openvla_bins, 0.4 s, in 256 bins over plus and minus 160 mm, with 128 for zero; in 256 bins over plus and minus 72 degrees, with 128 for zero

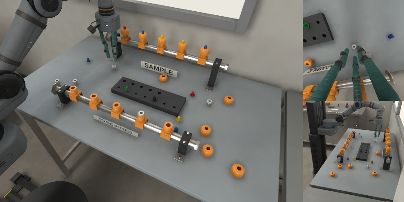R -186 -222 936, -1 71 71, -100 2 -4, 32. Base. Camera 600, 1 -70 -71

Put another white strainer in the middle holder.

127 137 141 128 128 128 64 128 128 128
